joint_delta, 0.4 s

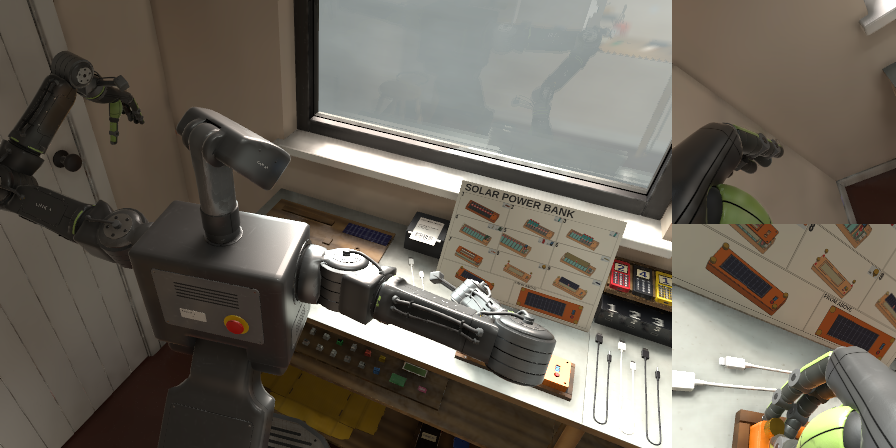R joints 74 112 -108 125 31 -42 79, 287 -513 45, 2 0 -100, 84 -55 2, 1, tips 11 39 123, 24 60 125, 5 51 124, -10 43 56, -22 42 51. L joints 113 83 -70 102 90 -96 18, 400 445 396, 0 0 -100, -100 0 0, 96, tips 15 12 123, 21 -106 124, 4 -106 125, -13 -107 122, -28 -104 102. Torso joints 390. Base. Camera -596 -346 1006, 77 17 -62, 24 -97 3

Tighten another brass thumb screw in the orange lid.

R549416475532493219785499t513518493i497486495m500495497r500500500l500500500 L499501500500500501499500 B500500499
